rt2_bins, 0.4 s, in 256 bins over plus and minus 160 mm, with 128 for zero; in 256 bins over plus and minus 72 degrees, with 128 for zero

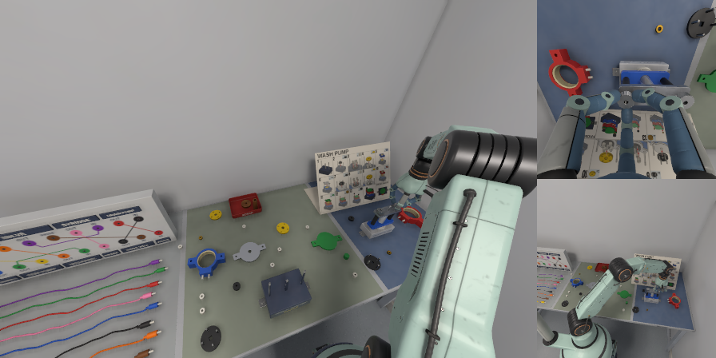R 352 -476 156, -1 0 -100, 49 87 0, 20, tips 0 -18 146, 15 8 146, -15 10 146. Base. Camera 53 183 700, 73 -24 -64, -32 -95 0

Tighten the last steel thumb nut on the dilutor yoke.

0 128 128 128 127 128 44 246 128 129 128 128 128 128 128 128 128 128 128 128
